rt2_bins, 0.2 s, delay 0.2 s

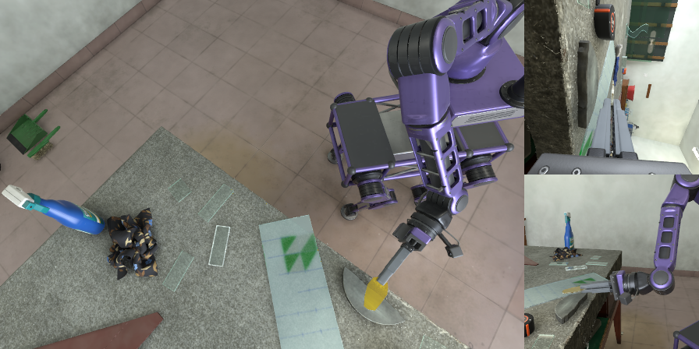R 377 547 74, 74 64 -21, 16 13 98, 3. Camera 589 554 787, 4 -40 -91, -99 12 -10

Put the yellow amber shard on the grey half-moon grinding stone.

0 129 130 113 135 119 129 255
